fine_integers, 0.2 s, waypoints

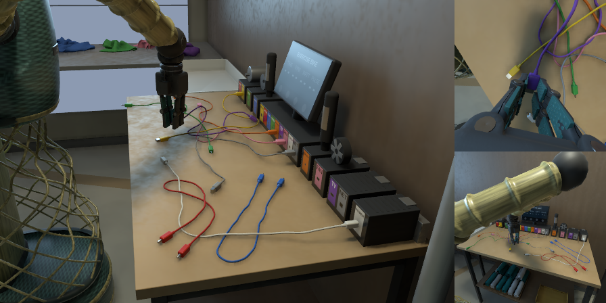R 568 -247 79, 0 0 -100, 85 -53 0, 19. Base. Camera 564 -1401 523, 13 89 -43, 99 -14 2
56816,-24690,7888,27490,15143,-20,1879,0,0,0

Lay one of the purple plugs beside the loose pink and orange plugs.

57537,-20525,10759,29337,11172,-26,0,7,1,-2
